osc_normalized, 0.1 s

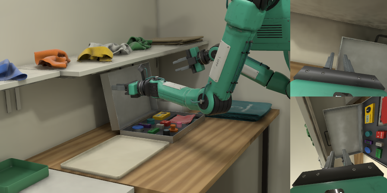R 546 -191 310, 95 3 -32, -32 0 -95, 26. L 752 15 237, 100 4 -3, 4 -100 0, 30. Base. Camera -279 1518 585, 50 -84 -21, -87 -50 -4

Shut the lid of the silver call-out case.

[0.000, 0.000, 0.000, 0.000, 0.000, 0.000, 0.52, 0.054, 0.000, -0.003, 0.000, 0.000, 0.000, 0.51, 0.000, 0.000, 0.000]
